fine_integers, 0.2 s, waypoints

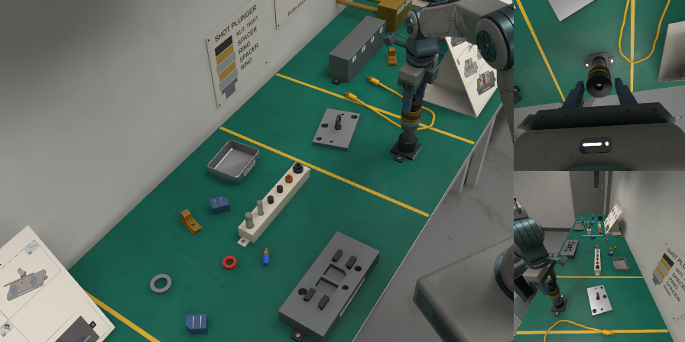R 558 -27 174, 1 0 -100, 45 -90 0, 58. Base. Camera -353 720 1117, 66 -23 -72, -40 -91 -8
55831,-2702,17400,-30559,-7189,-94,5780,0,0,0

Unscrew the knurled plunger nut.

55853,-2679,17393,-30795,-6105,-100,5780,0,0,1
